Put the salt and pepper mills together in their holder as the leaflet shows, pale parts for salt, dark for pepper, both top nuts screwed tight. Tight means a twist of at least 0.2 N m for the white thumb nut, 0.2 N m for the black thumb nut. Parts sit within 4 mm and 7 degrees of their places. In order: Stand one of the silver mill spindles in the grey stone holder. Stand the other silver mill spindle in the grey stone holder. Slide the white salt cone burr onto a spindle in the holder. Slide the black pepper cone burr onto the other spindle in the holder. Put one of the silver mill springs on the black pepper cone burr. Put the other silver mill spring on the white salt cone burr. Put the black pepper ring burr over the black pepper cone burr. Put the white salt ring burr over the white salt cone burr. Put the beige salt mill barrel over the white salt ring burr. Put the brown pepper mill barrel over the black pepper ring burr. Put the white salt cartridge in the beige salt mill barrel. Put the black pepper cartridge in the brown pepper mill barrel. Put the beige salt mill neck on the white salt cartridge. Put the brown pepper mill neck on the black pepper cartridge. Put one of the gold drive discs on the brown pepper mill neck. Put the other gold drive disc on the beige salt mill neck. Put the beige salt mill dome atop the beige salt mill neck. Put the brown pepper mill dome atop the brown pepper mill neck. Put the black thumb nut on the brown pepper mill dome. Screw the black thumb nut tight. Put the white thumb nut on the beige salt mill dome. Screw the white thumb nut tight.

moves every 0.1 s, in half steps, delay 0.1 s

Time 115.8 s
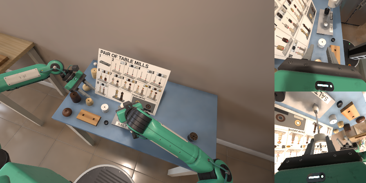C557 R493660331469571563410500456036e585655254 L447667353570567474465500406044e329626317

R499590497e498544466
R500586496e497538468
R502576496e495534472
R502554496e496526481
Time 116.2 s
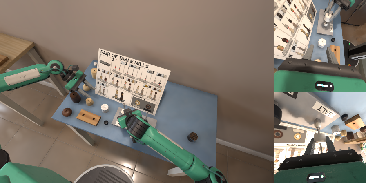C557 R493679331469571563410500456036e584665247 L447667353570567474465500406044e329626317

R501532498e497516488
R501512498e498506495
R501502498e498502499
hold
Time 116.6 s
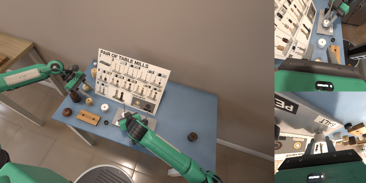C557 R493688331469571563410500456036e583668244 L447667353570567474465500406044e329626317

hold
hold
R501498498500500500516 L494500508502496501534
R502498495 L487504525501494503500
R507492484 L474508550501488503500
